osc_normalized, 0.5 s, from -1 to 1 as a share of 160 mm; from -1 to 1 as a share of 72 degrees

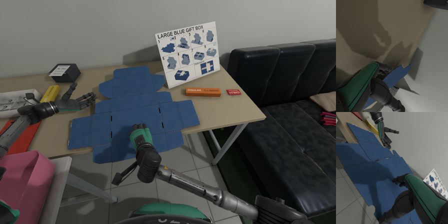R 386 137 812, 40 0 -91, 75 57 33, 96, tips 15 -12 123, 21 106 124, 4 106 125, -13 107 122, -28 104 102. L 599 450 905, 63 -68 38, -44 10 89, 96, tips 15 12 123, 21 -106 124, 4 -106 125, -13 -107 122, -28 -104 102. Base. Head 3 45. Camera 118 5 1332, 65 4 -76, 6 -100 -1

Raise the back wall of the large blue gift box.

[0.006, 0.003, 0.004, -0.003, 0.016, 0.000, -1.00, 0.000, 0.000, 0.000, 0.000, 0.000, 0.000, 0.000, 0.000, 0.000, 0.000, 0.000, 0.000, 0.000, 0.000, 0.000, 0.149, -0.217, -0.116, 0.000, 0.006, -0.007, -1.00, 0.000, 0.000, 0.000, 0.000, 0.000, 0.000, 0.000, 0.000, 0.000, 0.000, 0.000, 0.000, 0.000, 0.000, 0.000, 0.000, 0.000, 0.000, 0.000, 0.000]
